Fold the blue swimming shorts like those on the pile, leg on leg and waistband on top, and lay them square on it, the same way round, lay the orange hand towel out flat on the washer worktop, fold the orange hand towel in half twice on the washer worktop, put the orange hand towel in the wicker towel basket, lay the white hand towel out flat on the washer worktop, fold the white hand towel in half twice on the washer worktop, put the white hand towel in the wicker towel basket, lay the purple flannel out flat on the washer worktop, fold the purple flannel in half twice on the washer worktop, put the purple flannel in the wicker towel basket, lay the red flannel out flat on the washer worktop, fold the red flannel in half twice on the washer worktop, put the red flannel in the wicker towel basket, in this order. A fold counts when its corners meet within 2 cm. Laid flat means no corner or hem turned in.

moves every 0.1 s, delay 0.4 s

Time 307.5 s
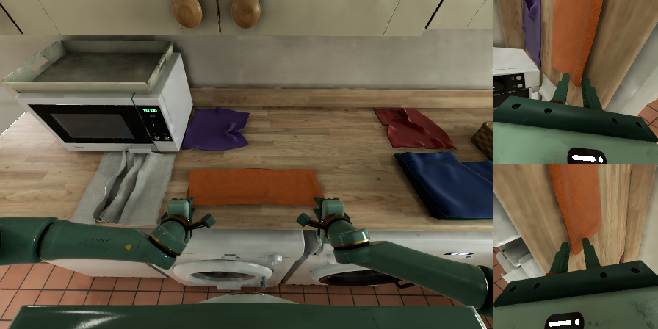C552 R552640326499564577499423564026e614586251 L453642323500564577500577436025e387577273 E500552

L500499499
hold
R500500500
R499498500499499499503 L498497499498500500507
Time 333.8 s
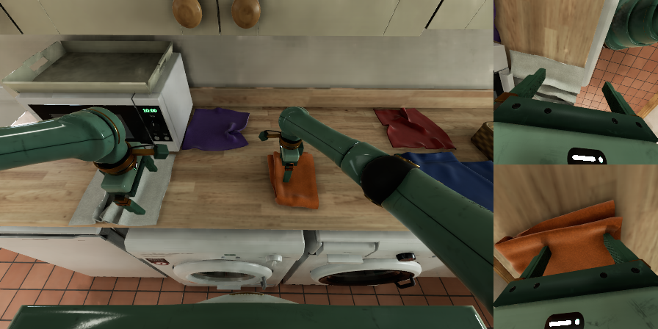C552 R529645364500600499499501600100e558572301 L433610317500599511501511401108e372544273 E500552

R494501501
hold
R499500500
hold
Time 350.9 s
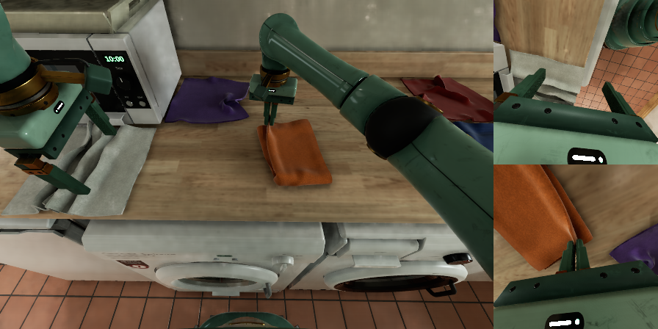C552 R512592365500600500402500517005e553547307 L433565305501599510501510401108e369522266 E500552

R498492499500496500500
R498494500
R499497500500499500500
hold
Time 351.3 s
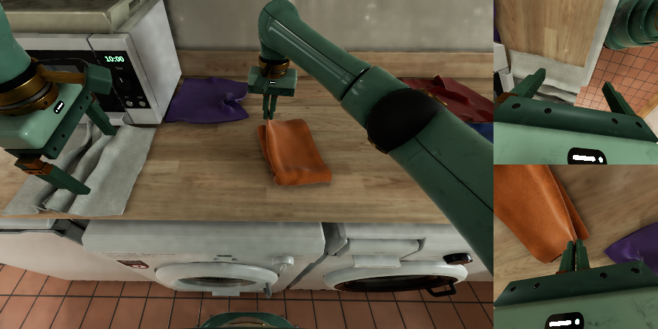C552 R511587365500600500401500511005e552544308 L433565305501599510501510401108e369522266 E500552

hold
hold
hold
hold
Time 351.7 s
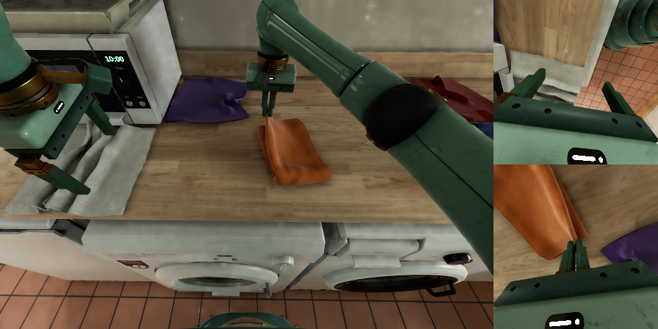C552 R511585365500600500400500509005e552543308 L433565304501599510501510401108e369522266 E500552

R500503499500499500500
R499506499500498500500
R497509499500497500500
R496511499500497499500
R496512499500497498500
R496512498500497497500
R496512498500497495500
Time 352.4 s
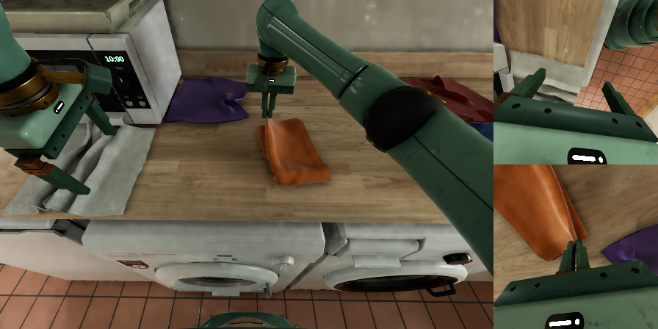C552 R510587365500600500400500507005e551545307 L433565304500599510501510401108e369522266 E500552

R496511498500497493500
R496509499501497493500
R497507499501497494500
R498505499500498495500
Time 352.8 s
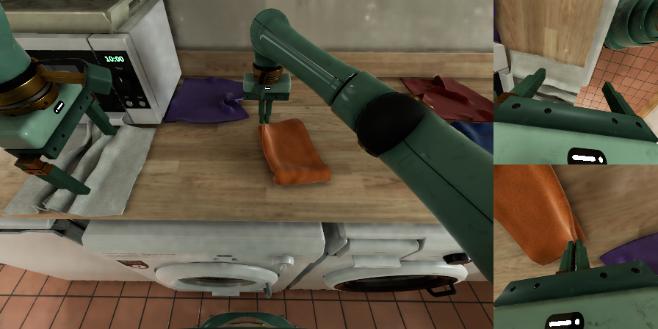C552 R509593365503600499400503503005e547547307 L433565304500599510501510401108e369522266 E500552

R498503499500499496500
R499501499
hold
hold
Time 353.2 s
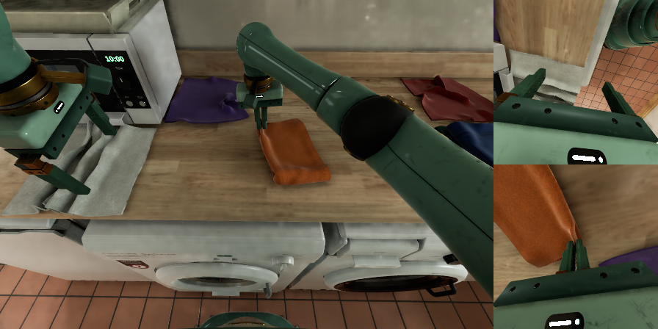C552 R507597365512599500401512499005e541546306 L433565305500599510501510401108e369522266 E500552

R498497499500501501521
R497493499500502502526
R498484499500504503500
R501478498500506504504
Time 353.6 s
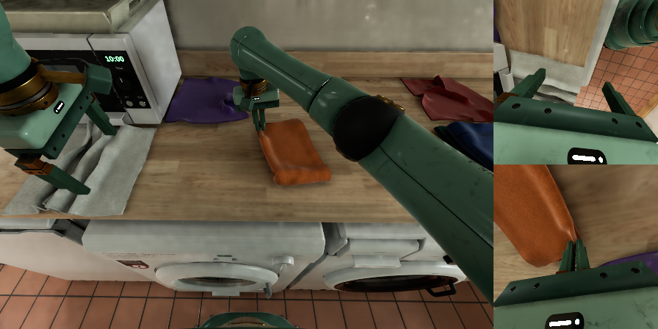C552 R506597365515599500401515499005e540546305 L433565305500599510501510401108e369522266 E500552

R503484498501511504500
R506493499501515502505
R508498499500516501500
R510498500501516502504
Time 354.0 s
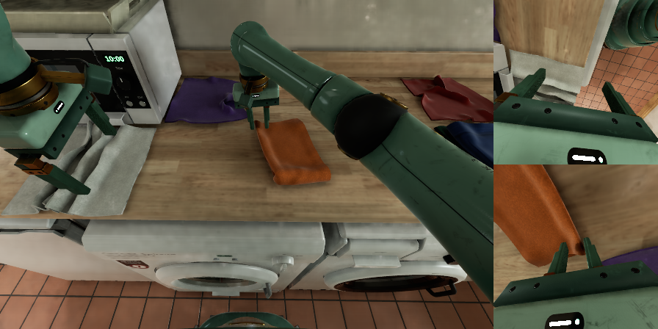C552 R506593364511599500401511503035e542544306 L433565304501599510501510401108e369522266 E500552

R513499500501517502500
R515499500501517502505
R516499500500517502500
R517499500500516502504
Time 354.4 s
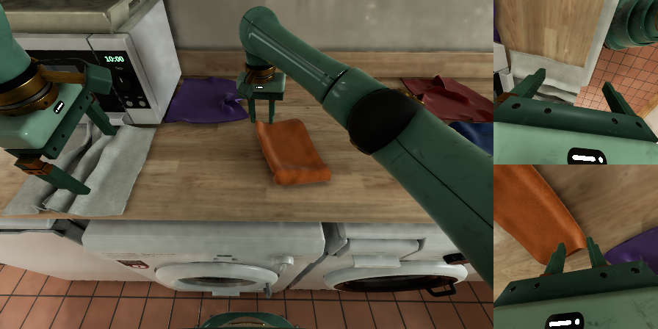C552 R508590364508600499403508524044e548545307 L433565304501599510501510401108e369522266 E500552

R518499500501516501500
R519499501501517501504
R519500501500517502500
R519500501500516502505
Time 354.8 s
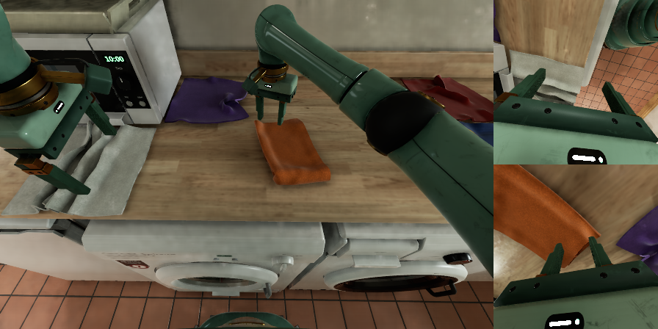C552 R515589364504600499412504548053e556546307 L433565304501599510501510401108e369523266 E500552

R518499501501516501500
R517499502501516501503
R517500502500517501500
R517502502500517500504
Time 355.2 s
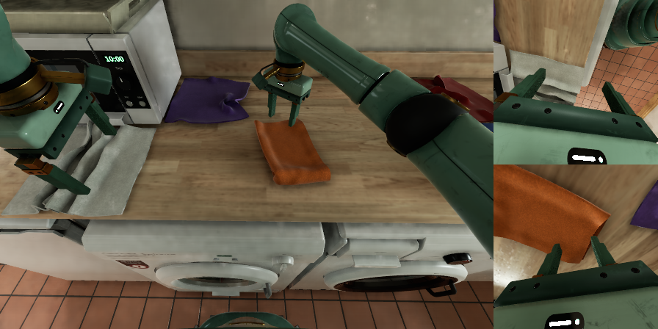C552 R523589365501600499427501568062e564547307 L433565305501599510501510401108e369523266 E500552

R518503502500516499500
R518503502500516500504
R518504503500517500500
R519505503500517500504
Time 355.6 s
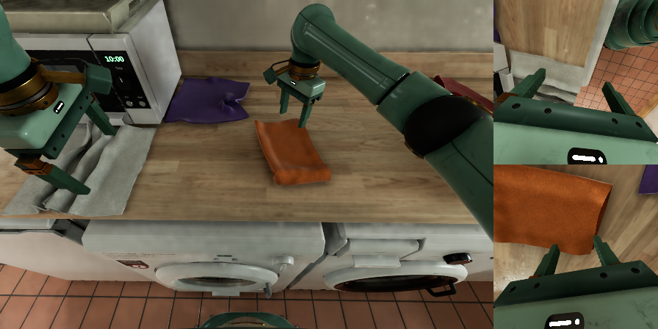C552 R530590366499600500446500584069e570547306 L433565305501599510501510401108e369523266 E500552

R519506503500516500500e511498498
R519506503500516500500
R517506503500515500500
R514505502500512499503
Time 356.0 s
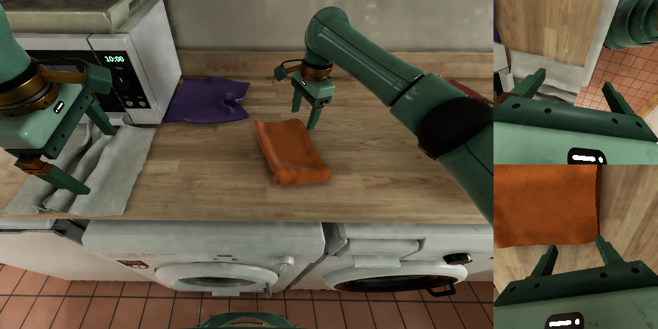C552 R538591367500600500468500595077e574547306 L433565305501599510501510401108e369522266 E500552

R511504502500509499500
R508502501500507500500
R505501500
hold
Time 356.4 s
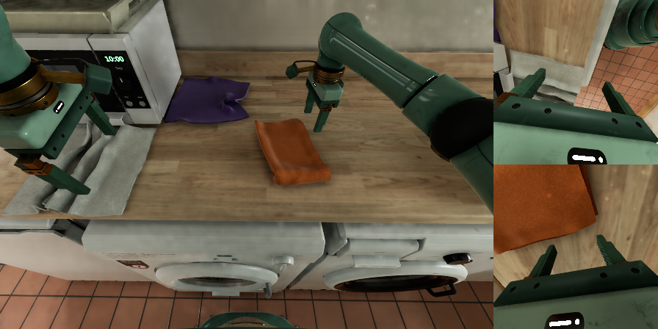C552 R545594369499600500491500600080e578547305 L433565304501599510501510401108e369522266 E500552

hold
hold
hold
L500499499
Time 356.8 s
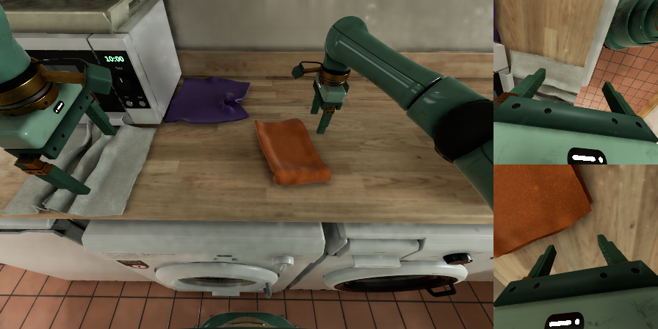C552 R548595369500600500499500600080e579547304 L433565304500599510501510401108e369522266 E500552

R499498500e502502502 Le500501502
Re503504503
Re504506503 L500499500e501505503
Re505506503 Le501505503
Re505507504 Le501507504
Re506508504 Le501507504
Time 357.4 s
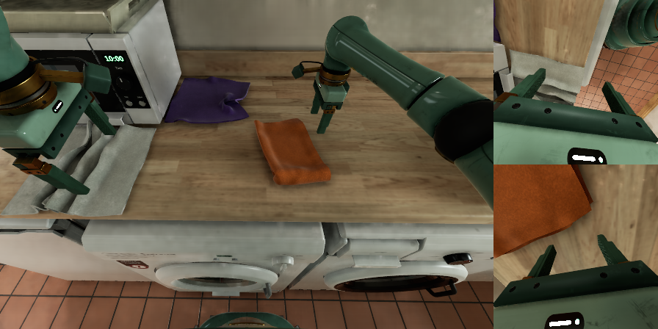C552 R548594369500600500499500600080e580547305 L433563304500599510501510401108e369522266 E500552

R500498500e506508505 Le501507504
Re506508505 Le501508504
Re505508505 L500499499e502508504
Re505508505 Le502508504
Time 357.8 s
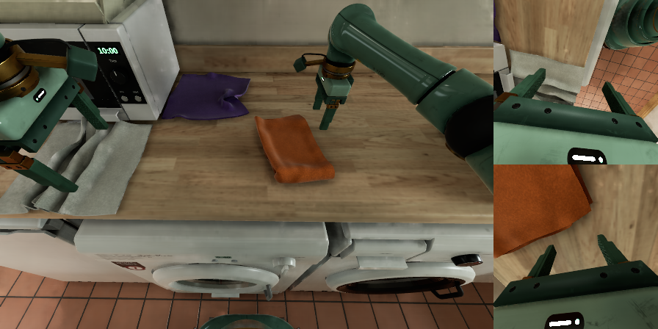C552 R548588366500600500499500600080e582544304 L433558302501599510501510401108e369519265 E500552

Re505508505 Le502508505
R500500500e504507505 Le502508504
Re504506505 Le502505503
Re504505504 L500500499500500501500e502497497
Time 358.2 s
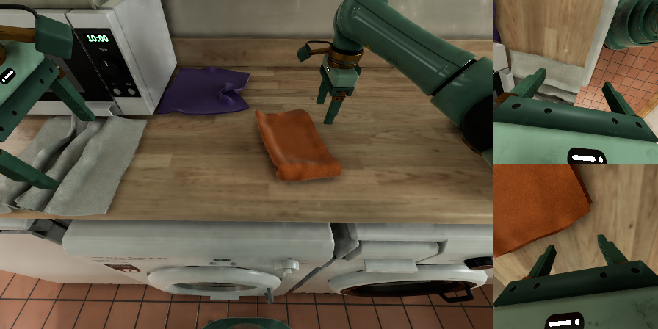C552 R548580363500600500499500600080e584540303 L433550298501599511501511401108e370515263 E500552

Re503505504 Le502490492
L501500499e501488489
R501500500 Le501491491
hold
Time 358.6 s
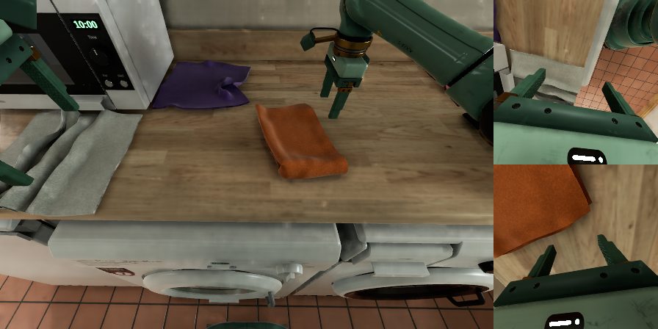C552 R548573360500600500499500600080e586536301 L433543295500599511501511401108e370510260 E500552

Le500497496
hold
hold
hold
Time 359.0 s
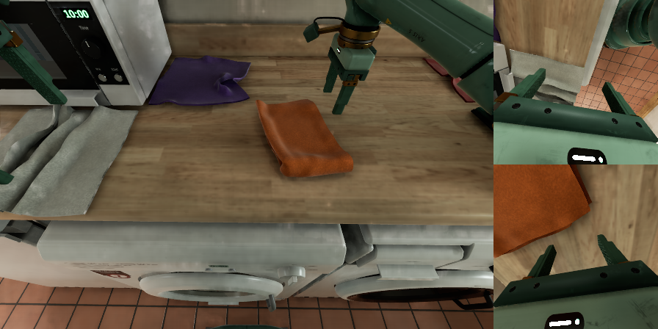C552 R548570358500600500499500600080e587534300 L433539293500599511501511401108e371502254 E500552

hold
R500499501499504502497
R500498502499508503494
R500497503498512505500
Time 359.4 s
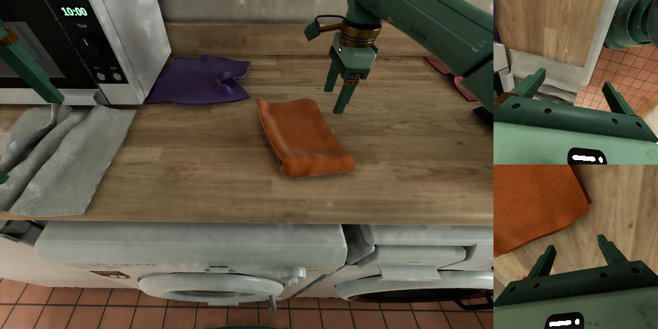C552 R549569358500600500499500600080e587533300 L433539293500599511501511401108e371501253 E500552

R500497504497514506495
R500498505497515506500
R500498505498516506496
R500498504498516506500
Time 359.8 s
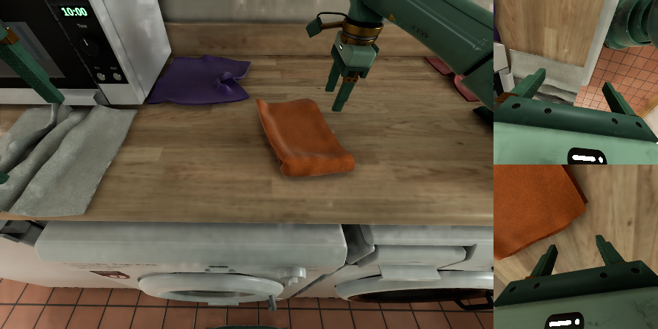C552 R549569359495600498509502600074e587533300 L433539293500599511501511401108e371501254 E500552

R500498504498516506495
R499498504498515506500
R500498504497515507496
R500498504497515507500
